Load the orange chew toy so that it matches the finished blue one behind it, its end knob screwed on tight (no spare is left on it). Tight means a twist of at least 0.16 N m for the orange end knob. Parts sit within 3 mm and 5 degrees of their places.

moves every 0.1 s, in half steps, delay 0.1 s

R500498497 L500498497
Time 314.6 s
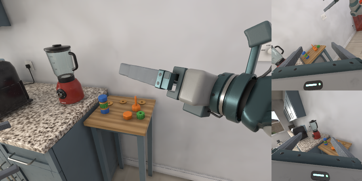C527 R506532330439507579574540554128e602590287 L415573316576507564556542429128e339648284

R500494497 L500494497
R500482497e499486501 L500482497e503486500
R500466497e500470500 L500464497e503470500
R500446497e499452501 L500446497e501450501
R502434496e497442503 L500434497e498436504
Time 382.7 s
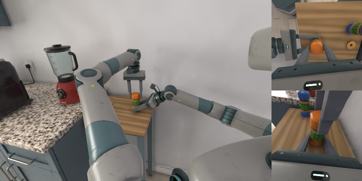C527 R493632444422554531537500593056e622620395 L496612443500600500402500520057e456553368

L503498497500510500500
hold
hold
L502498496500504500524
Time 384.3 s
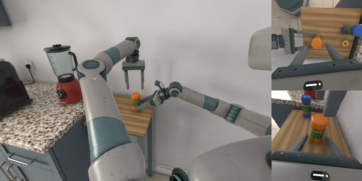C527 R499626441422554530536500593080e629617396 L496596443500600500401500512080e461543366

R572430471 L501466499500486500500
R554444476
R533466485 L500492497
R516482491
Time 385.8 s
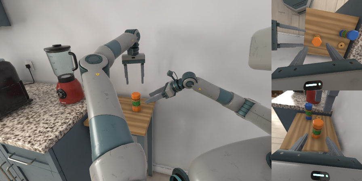C527 R515611435422554530536500593080e642611396 L496587442500600500400500498080e464539366

hold
hold
hold
hold
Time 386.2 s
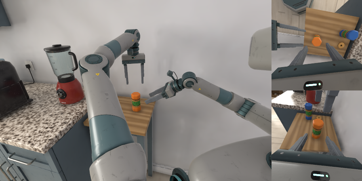C527 R515611435422554530536500593080e642611396 L496587442500600500400500498080e463539366

done
